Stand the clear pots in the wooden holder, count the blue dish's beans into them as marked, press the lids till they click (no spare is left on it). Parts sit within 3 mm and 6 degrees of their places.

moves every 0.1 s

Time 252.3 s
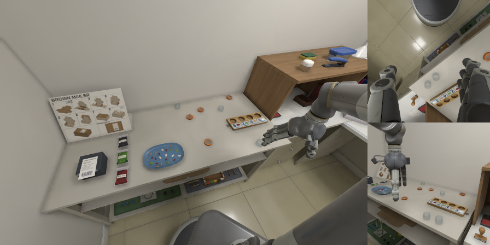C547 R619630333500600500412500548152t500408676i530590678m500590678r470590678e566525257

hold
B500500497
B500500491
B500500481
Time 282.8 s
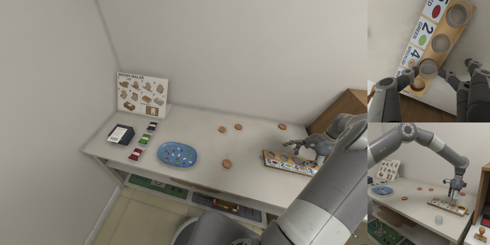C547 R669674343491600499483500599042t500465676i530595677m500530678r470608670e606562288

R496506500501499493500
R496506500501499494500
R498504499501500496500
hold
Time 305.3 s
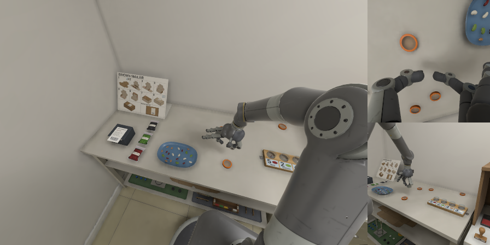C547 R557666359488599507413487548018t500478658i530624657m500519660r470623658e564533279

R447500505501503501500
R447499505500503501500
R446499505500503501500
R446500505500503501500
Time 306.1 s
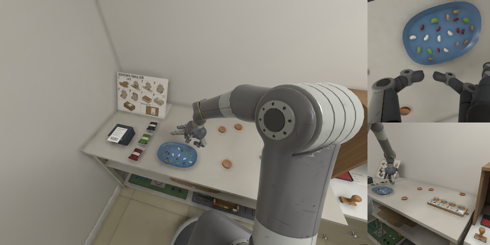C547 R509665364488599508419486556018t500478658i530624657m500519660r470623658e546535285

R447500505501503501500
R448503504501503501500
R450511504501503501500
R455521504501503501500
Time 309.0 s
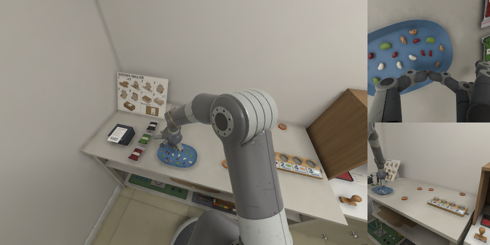C547 R480679366488599510423484561002t500485658i530612667m500510660r470612667e529546296

Ri500493504r500496503
hold
Ri500494503m500495497r500498501
R500498500i500494503r500501499
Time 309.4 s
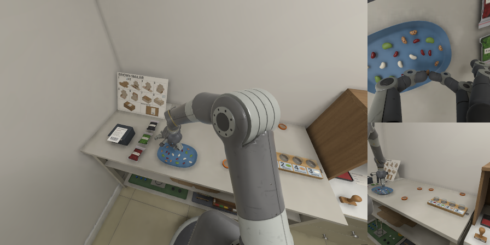C547 R480678366488599510423484561002t500485658i530605671m500510660r470609670e529545296

R500490500
R503480500r500498501
R514472496
R527470493500499500500
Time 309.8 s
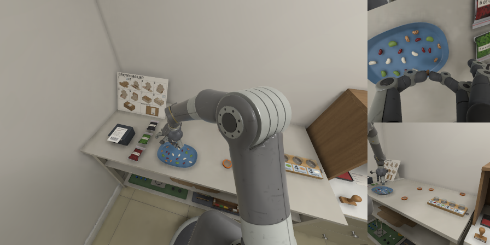C547 R483670366488599510423484561002t500485658i530600673m500510660r470608670e532541291

R540479490r500496502e519482479
R549490487499499499500
R552497487r500496502
R553499487499499500500r500496502
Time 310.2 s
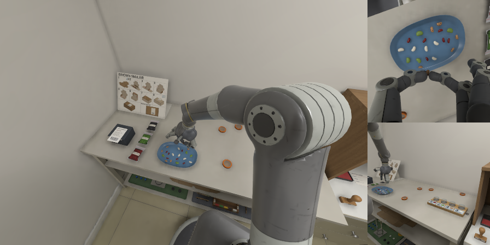C547 R503664361488599510421484560002t500485658i530600674m500510660r470604672e541534282

R553500486499499500500
R552500486499499499500
R552500486499499499500
R552500487
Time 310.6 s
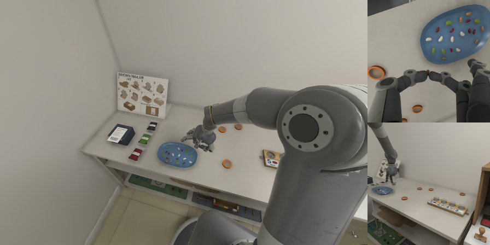C547 R526664354488599509420485558002t500485658i530600674m500510660r470601674e550530276

R552500487499499500500
R552501486499498499500
R552500486
R552500486500499499500
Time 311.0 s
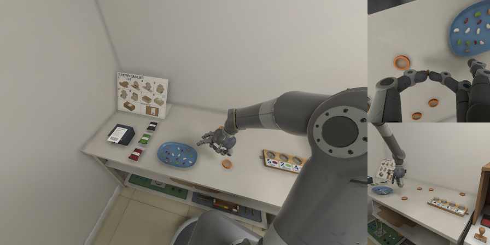C547 R549664348488599509419485557002t500485658i530600674m500510660r470601674e557528270

R552500486
R552500487499499499500
R553500487
R553500487500499500500
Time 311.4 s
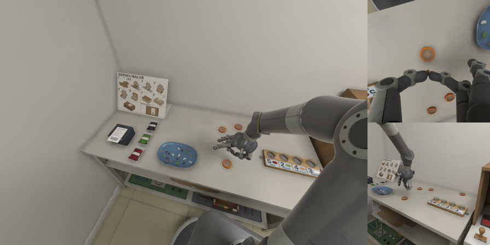C547 R572664342488599508418486556002t500485658i530600674m500510660r470601674e564528267

R552500487500499500500
R552500486499499499500
R552500486499499499500
R552500487500499499500
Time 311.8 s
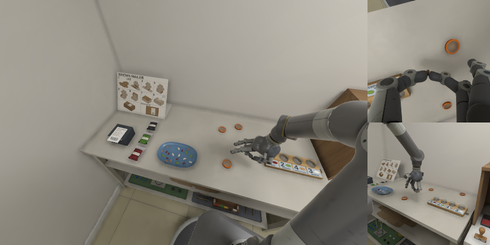C547 R595664336488599507417486554002t500485658i530600674m500510660r470601674e571529265

R552500487500499499500
R553500488
R553501490499499499500e519509506
R554500494
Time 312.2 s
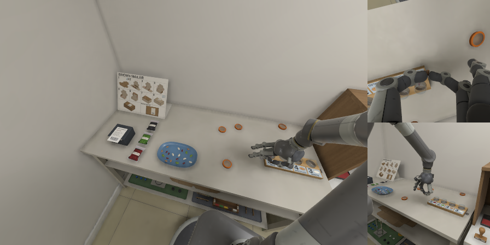C547 R618664331489599507416487553002t500485658i530600674m500510660r470601674e580532266

R553500501500499499500
R553500506500499499500
R553500512
R551501517500499499500
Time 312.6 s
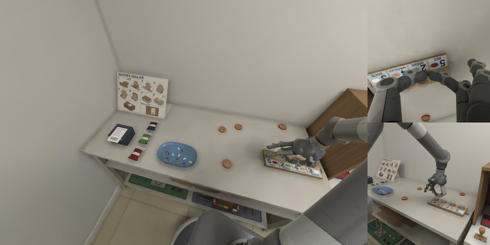C547 R642664333489599506415487551002t500485658i530600674m500510660r470601674e592540271

R550502518
R548505519500499499500
R542514517
R533524513500499499500
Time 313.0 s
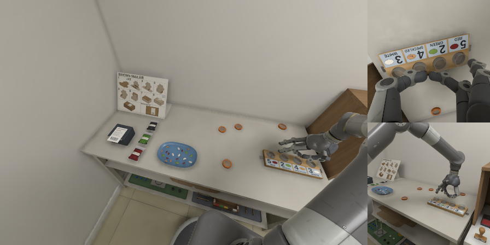C547 R663667341489599505414488550002t500485658i530600674m500510660r470601674e605553279

R518525507
R506521502501500499500
R500512500
R499504500
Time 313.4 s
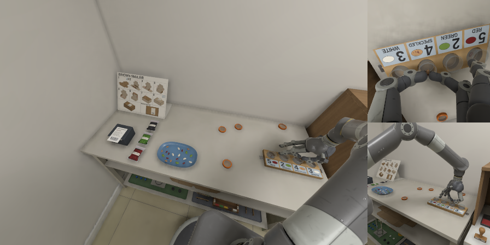C547 R668676343489599506414488550002t500485658i530600674m500510660r470601674e610560282

hold
hold
hold
hold
R499499500t500501499m500497498
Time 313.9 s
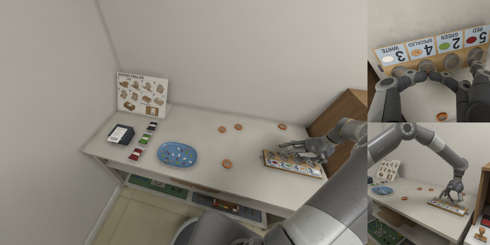C547 R668676343490599506414488550002t500485658i530600674m500510660r470601674e610560282

R500498500t500501500m500499500
R500497500t500498500m500502500
R500495500t500497500m500503500
R499488500t500495500m500505500
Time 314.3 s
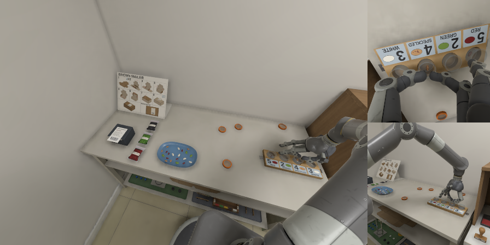C547 R668674343489599506414488550006t500483658i530600674m500512660r470601674e609559281

R496480501t500493500i500512493m500510500r500512493
R483476502501499500500t500495500i500518489r500516490
R467478504i500519488r500516489
R455485506501499500500i500513490r500513490
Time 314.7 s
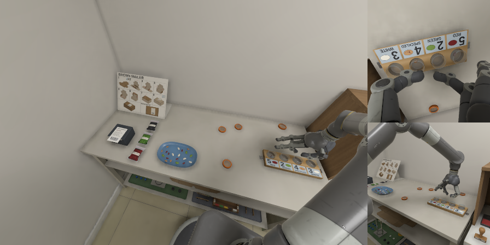C547 R658664344490599507413487548020t500477658i530618662m500521660r470616664e603552279

R449494507501498500500i500507494r500509493
R448499506501498500500i500504496r500506495e472479498
R447499507i500503498
R446499507501499500500
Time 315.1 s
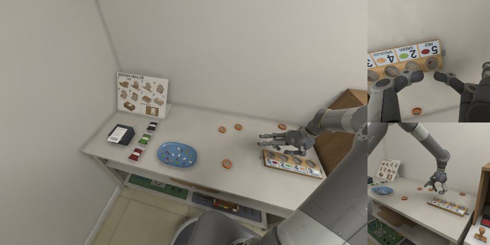C547 R634664347490599509412487546021t500477658i530624657m500521660r470622660e591542277

R447500506501498500500r500503497
R448500506501498501500
R447500507502498501500
R448500507
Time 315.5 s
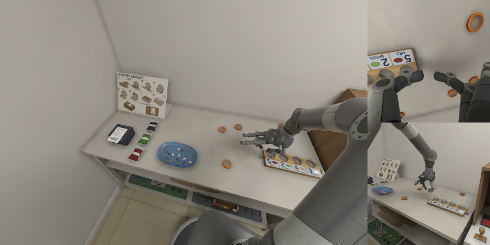C547 R611664350490599511411486544021t500477658i530624657m500521660r470622660e581536274

R447499507501499500500
R447500507501498500500
R447500507501498501500r500504496
R448500507502498501500
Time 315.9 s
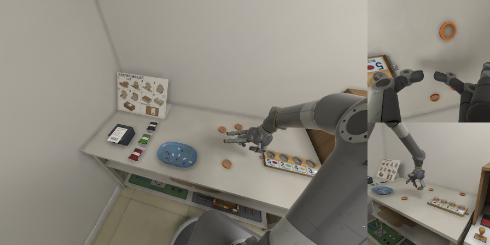C547 R588664354490599513410485542021t500477658i530624657m500521660r470622660e572532273

R448500506
R447499507502499500500
R447500507502498500500
R447500506
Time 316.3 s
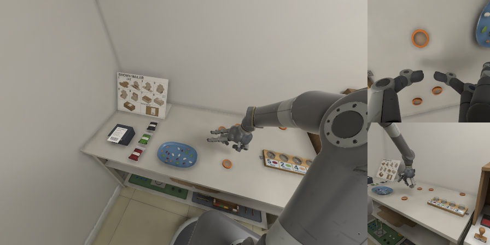C547 R564664357490598515409485539021t500477658i530624657m500521660r470622660e564530273

R447499507501498501500
R447500507502498500500
R448500507502498500500
R448500506
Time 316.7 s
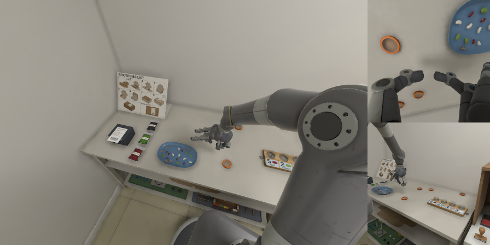C547 R541664360490598517408484537021t500477658i530624657m500521660r470622660e556530275

R448500507501498501500
R447500507502498501500
R447499507502499500500
R448500506502498500500e477505507
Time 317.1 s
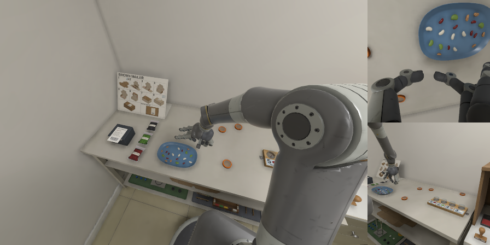C547 R517664363489598518408483534021t500477658i530624657m500521660r470622660e548531278

R447500507e476506508
R448500507502498501500
R448500507
R448501506502498500500
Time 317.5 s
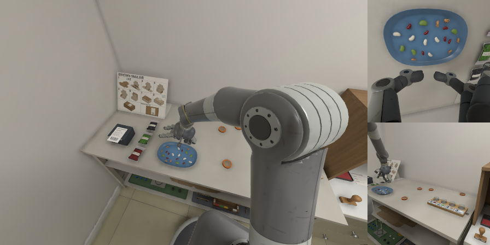C547 R494664366488597520407482532021t500477658i530624657m500521660r470622660e538534282

R448504506502498500500
R452514506
R459525506502499501500
R473535504
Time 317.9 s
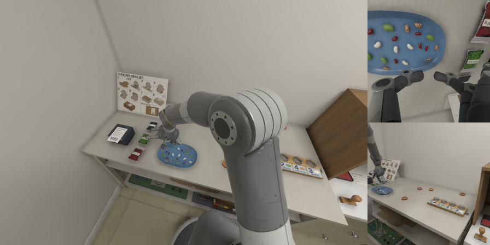C547 R474672368488597522406482530021t500477658i530624657m500521660r470622660e526541289

R487540501
R496535500501499500500
R501524500
R501512500
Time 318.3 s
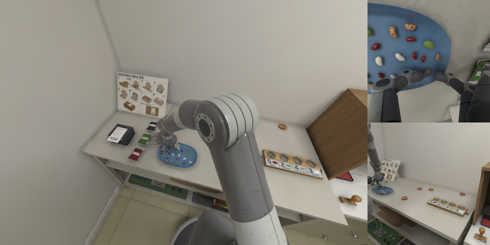C547 R472685369488597522406482529021t500477658i530624657m500521660r470622660e521548296

hold
hold
R501502499t500504500m500496500r500503497
R501503499t500505500
Rm500496500
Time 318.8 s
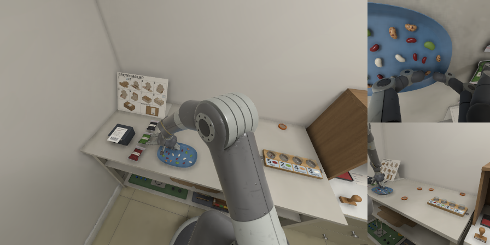C547 R472685369488597523406481529015t500480657i530624657m500518659r470621660e520548296

R500503500t500503501m500496501
Rt500503501m500496501
Rm500496501
Rt500503500m500495500
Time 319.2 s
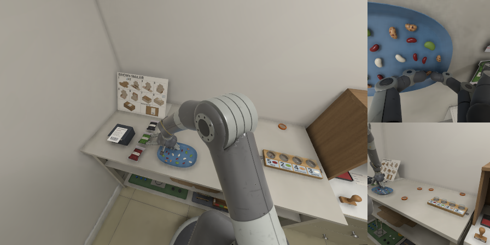C547 R472686369488597523406481529008t500483658i530624657m500514660r470621661e520548296

Rt500504500m500495500
R500499500t500504500m500495500
R501496499t500499500m500499500
R501491500t500501498i500498501m500497497r500502498
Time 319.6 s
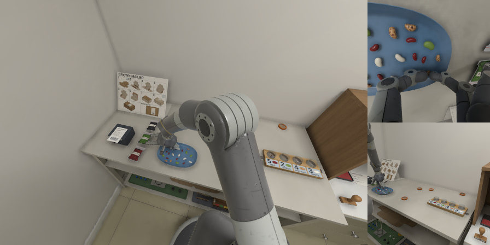C547 R472685368488597522406481529002t500486658i530624657m500510661r470621661e521548296

R501486500t500503498i500494505m500494497r500498501
R500482500i500493506r500495504
R500483500i500492506r500495504
R500489500t500502499i500492506r500497502
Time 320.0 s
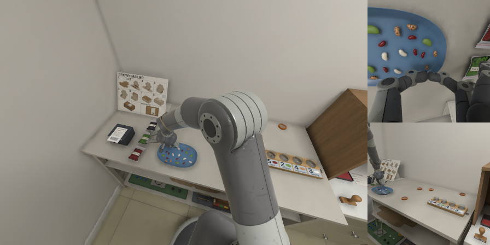C547 R472678369488597523406481529000t500487657i530617663m500507659r470613667e523545293

Rt500503499i500492506r500499501
Ri500492505
Rt500501500i500492505m500499500
R500499500t500501500i500497502r500503498
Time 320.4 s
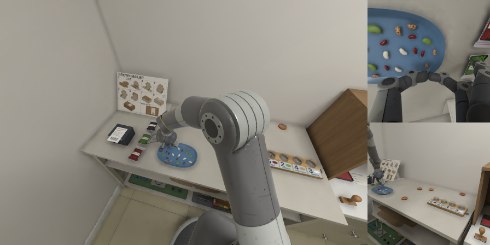C547 R472677368488597522406482529000t500487657i530607670m500507659r470610669e523545292

R500494500500498500500t500499500i500504497m500502500r500505496
R500488500500495500500t500494500i500513491m500508500r500509493
R501486501500491500500t500491501i500516489m500512500
R501489501500487499500i500513490r500507494
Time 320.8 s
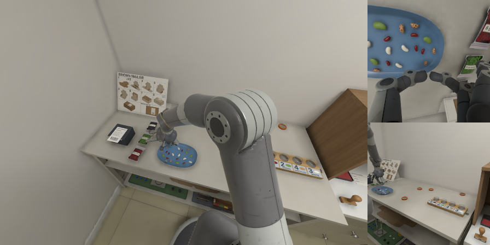C547 R472673369486597521404482521008t500483658i530618663m500514659r470617664e526543292

R500498501499485499500t500495500i500507494r500505496
R499507501499484499500m500503501r500505496
R500511502500485499500i500504497r500508493
R500512501500486499500t500499500r500505496
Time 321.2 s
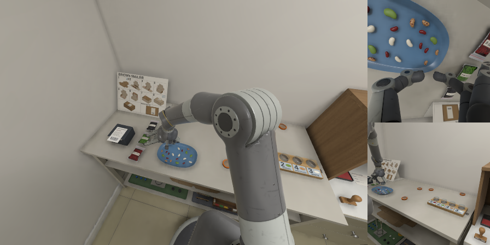C547 R472675369484597517401484498018t500478657i530623659m500520660r470622660e530545296

R500516500500489499500i500502498r500503497
R500521500500492500500
R500522500
R501518500
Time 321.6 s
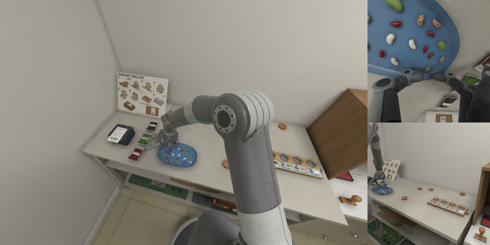C547 R472683369482597515402484486019t500478658i530625656m500520660r470624657e531550301

R500509500
R500503499
hold
hold
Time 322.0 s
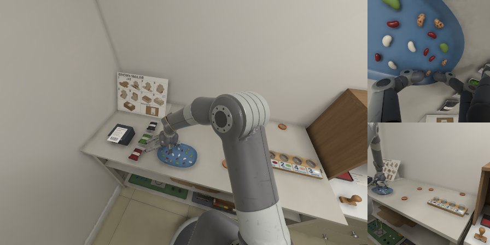C547 R472686369482597515402484486019t500478657i530625657m500520660r470625657e530551302

R500501500t500504501m500496500
R500502500m500495500
R500503499t500504501m500495500
Rt500503501m500495500
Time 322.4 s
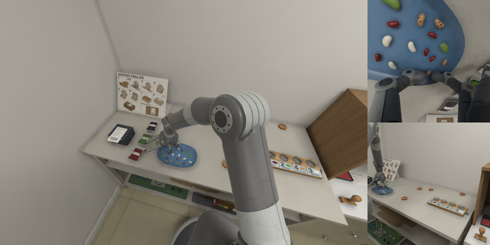C547 R472686369482597515402484486010t500482657i530625657m500516660r470625657e530551302

Rt500503501m500495500
Rm500495500
Rt500503501m500495500
Rt500503501m500495500
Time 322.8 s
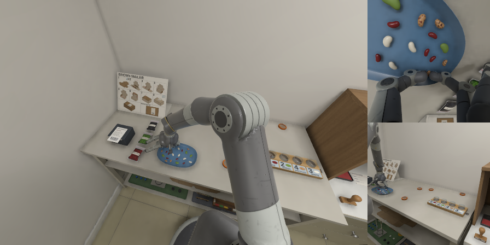C547 R472686369482597515402484486003t500485658i530625657m500511661r470625657e530551302

R499499500t500500499i500499501m500497498r500499501
R500496500t500501499i500494505m500494496r500493506
R500491500t500501498i500493506
R500486500t500504498i500493506m500494497r500492506
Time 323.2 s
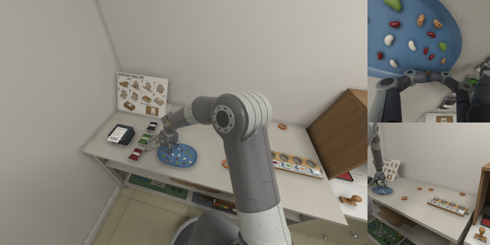C547 R472683369482597515402484486003t500484658i530620661m500510660r470619662e531550301

R500483500t500503498i500492506m500496498r500492506
R500483500i500492506m500497499r500492506
R500490500i500495504r500493504
R500497500i500496502r500496502
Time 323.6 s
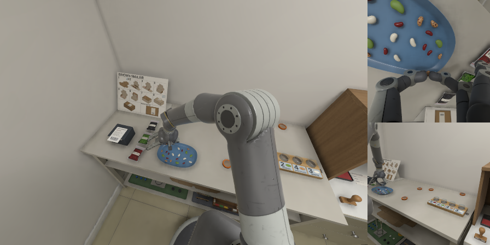C547 R472678369482597515402484486003t500484658i530612667m500510661r470609668e532547299

Ri500499500r500499500
hold
R501498500i500501500r500501500
R501490500
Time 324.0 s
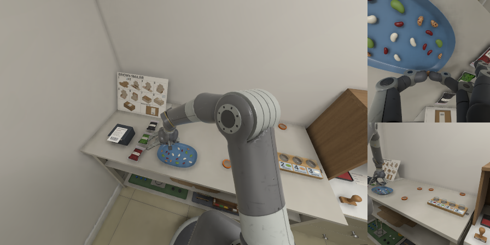C547 R472677369482597515402484486003t500484658i530612667m500510661r470610668e532547299

R502480499
R512472496i500500499e507484483
R525470493499501499500e514480479
R538478490498502499500e521481479
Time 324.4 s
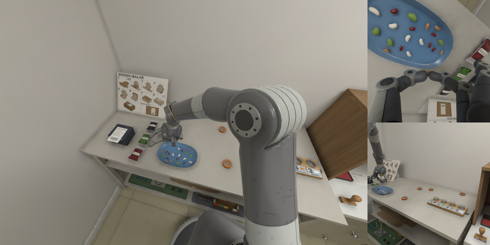C547 R480665367483597515402485487003t500484658i530611667m500510661r470610668e536541292

R548489488498502500500i500499500
R551496487498502500500i500498501m500496498
R552499486498502499500i500497502m500495497r500498501
R552500486498503499500i500497502m500496498r500497501
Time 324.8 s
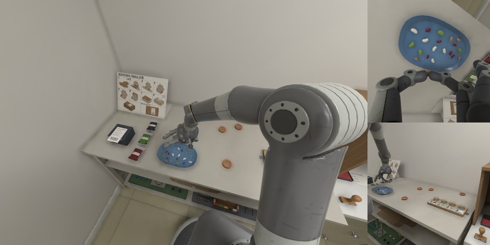C547 R502664361484598513402485491003t500484658i530609668m500510661r470609669e546534284

R552500487i500497502m500495498r500497502
R552500487498502499500t500504498i500497502m500495497r500498502
R551500486498503499500t500503499
R551500486t500504498i500498502r500497501
